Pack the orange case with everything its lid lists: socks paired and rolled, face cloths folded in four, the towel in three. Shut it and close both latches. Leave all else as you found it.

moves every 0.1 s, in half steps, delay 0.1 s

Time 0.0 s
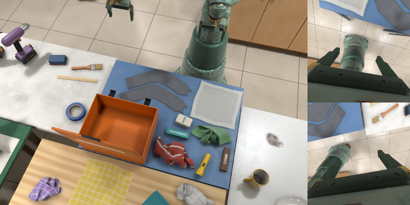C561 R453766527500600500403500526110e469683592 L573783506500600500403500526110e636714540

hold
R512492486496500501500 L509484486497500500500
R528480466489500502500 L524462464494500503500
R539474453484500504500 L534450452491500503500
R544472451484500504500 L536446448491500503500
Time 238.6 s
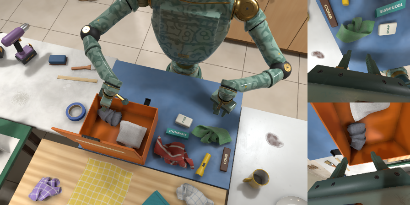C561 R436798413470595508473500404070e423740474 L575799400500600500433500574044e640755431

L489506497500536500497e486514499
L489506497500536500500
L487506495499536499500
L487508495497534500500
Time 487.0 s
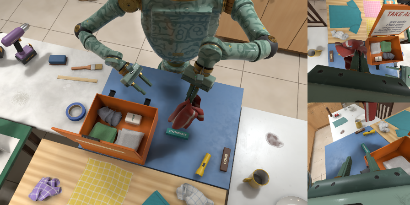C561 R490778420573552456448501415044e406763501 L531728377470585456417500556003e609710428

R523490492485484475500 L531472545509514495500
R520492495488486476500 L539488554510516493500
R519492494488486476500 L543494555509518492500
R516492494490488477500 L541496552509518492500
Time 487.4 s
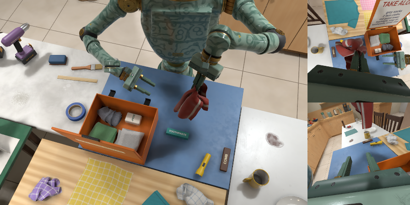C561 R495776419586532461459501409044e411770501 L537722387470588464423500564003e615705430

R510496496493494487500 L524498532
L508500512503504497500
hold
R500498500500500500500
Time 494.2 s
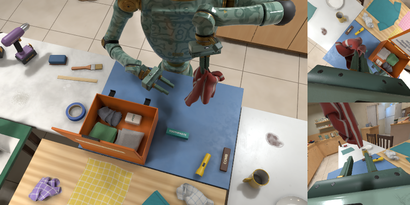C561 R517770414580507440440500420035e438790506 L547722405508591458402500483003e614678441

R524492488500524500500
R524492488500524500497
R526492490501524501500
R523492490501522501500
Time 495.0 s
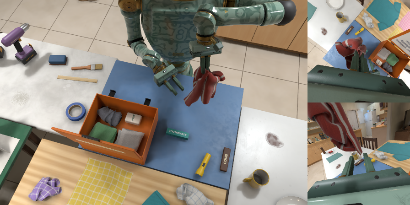C561 R526767410559509420419500441029e468797513 L548722405508591458402500483003e614678441

R513496496500512500500e516502496
R522494488500518500500e561502509
R523496478e557500496
R522502471e533498477
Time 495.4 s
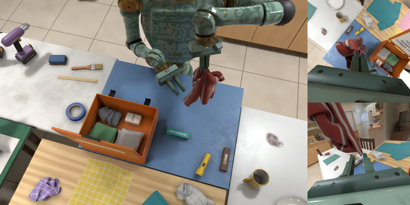C561 R528767408553508415415500447026e470797511 L547722405508591458402500483003e614678441

R520504465e520498468
R520502465
R521502467
R518502472
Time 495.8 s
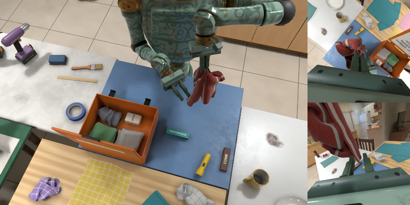C561 R533767401552509415415500448026e476797505 L547722405508591458402500483003e614678441

R509500483
hold
hold
R500500503
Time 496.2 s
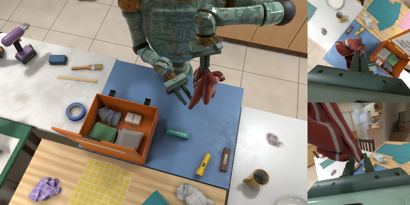C561 R536767397552509415415500448026e478796501 L547722405508591458402500483003e614678441

hold
hold
hold
hold
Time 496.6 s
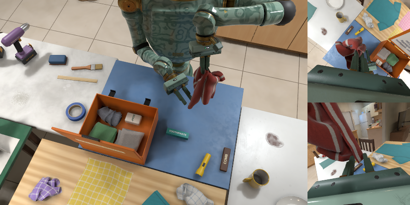C561 R536768397552509415415500448026e478796501 L547722405508591458402500483003e614678441

hold
hold
hold
hold
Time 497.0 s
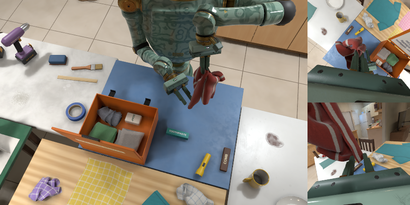C561 R536768397552509415415500448026e478796501 L547722405508591458402500483003e614678441

hold
R494498517500500500503
R486496532500500500504
R483494538
R485496533
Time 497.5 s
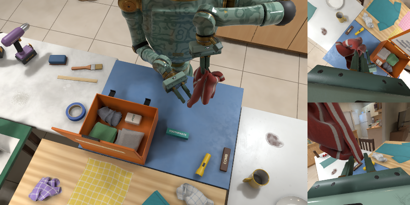C561 R534767400552509415415500448030e477797504 L547722405508591458402500483003e614678441

R491498519
hold
hold
hold
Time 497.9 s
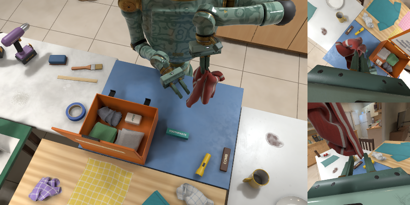C561 R532767405552509415415500448030e475797509 L547722405508591458402500483003e614678441

hold
hold
hold
hold
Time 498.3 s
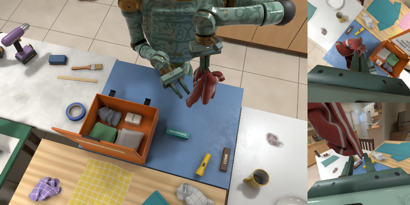C561 R532767405552509415415500448030e475797508 L547722405508591458402500483003e614678441

hold
hold
hold
hold
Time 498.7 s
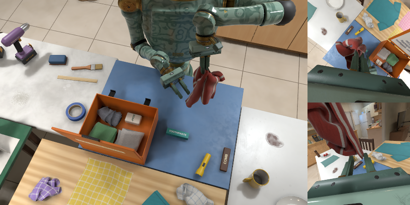C561 R532767405552509415415500448030e475797508 L547722405508591458402500483003e614678441

hold
hold
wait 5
R503500497494500508496
R506500495491498517491
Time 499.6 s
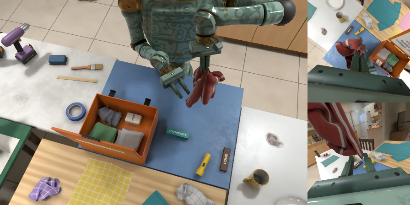C561 R532767405552509415415499448030e475797508 L547722405508591458402500483003e614678441

R507500493488498519500
R507500493489498518500
R510500488494498511500
R513500479
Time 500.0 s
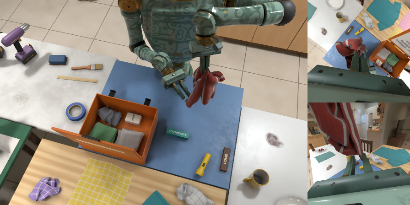C561 R534767403552509415416484447021e473797505 L547722405508591458402500483003e614678441

R515502478
R513502479
R508500488
hold
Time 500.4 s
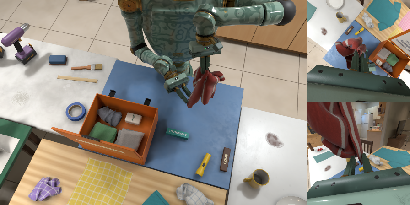C561 R537768398552509415417483447021e475796500 L547722405508591458402500483003e614678441

hold
hold
hold
hold
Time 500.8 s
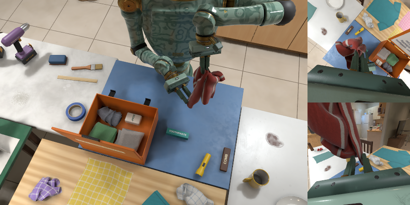C561 R537768398552509415417483447021e475796500 L547722405508591458402500483003e614678441

hold
hold
hold
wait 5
R501498501500500500479
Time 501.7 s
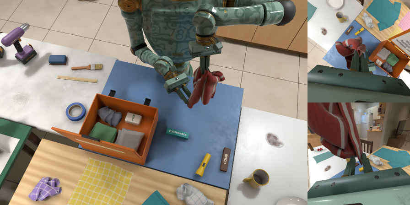C561 R537768398552509415417483447021e475796500 L547722405508591458402500483003e614678441

hold
hold
hold
hold
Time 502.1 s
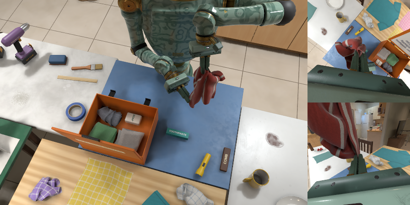C561 R537768398552509415417483447002e475796500 L547722405508591458402500483003e614678441

hold
hold
hold
R491486508511496500500 L510504499497512500500
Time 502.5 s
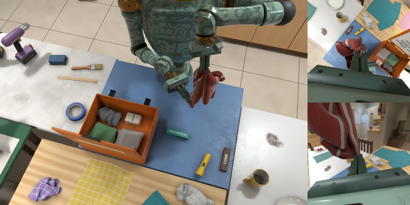C561 R537768398552509415417483447002e475796500 L547722405508591458402500483003e614678441

R484470515523492501500 L520510495496524501500
R484466518527490502500 L524512494496530501500
R484466518527490502500 L523512495494530500500
R482464519528490501500 L521510497496530498500
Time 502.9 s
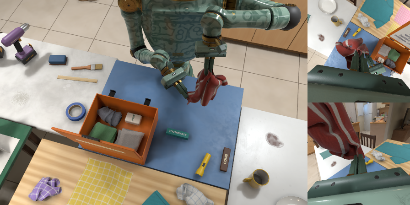C561 R534762401557523421420491440002e475795495 L551724404499589455400499501003e621684440

R482464519527490502500 L520510495496530498500
R487466515521488508500 L517512495496528501500
R494466511517488512500 L516514496494528503500
R495466510515488513500 L514516498494528503500e534554504
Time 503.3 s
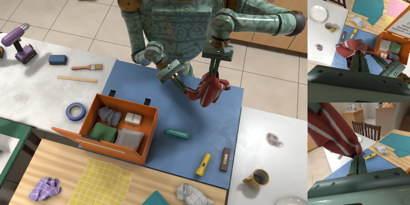C561 R531754405562538431425500433002e477792483 L556727403488588453403500523003e630693441

R494464511515486516500 L514514498494528503500e531552507
R492466512515486516500e510460431 L513514496496528501500
R492466512514488515500e500454432 L513514496496528501500
R492464512514488515500e465446424 L514514498494528503500
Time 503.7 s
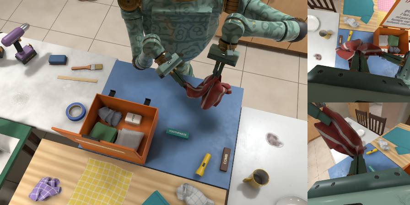C561 R529746407563552442432500426002e480784468 L559730402477586454410499544003e638704443

R494464511514488515500e432434415 L513514499494528503500
R500468508514488515500e424424421 L510514499494526503500
R503472506512488516500e433420434 L509514497493524504500
R505470506511488515500 L507512499494526505500
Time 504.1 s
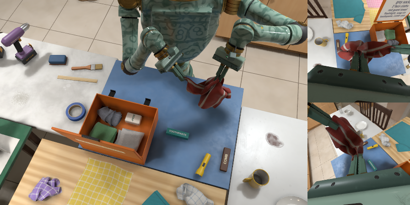C561 R529739409560565453439499421002e468770451 L561733401466583456421500561003e644713446

R507468507512488513500 L507512499494526505500
R508470506511490515500 L509514497494524505500
R507470504511490515500 L509514497494524505500
R505468506511490515500 L508512500496526507500
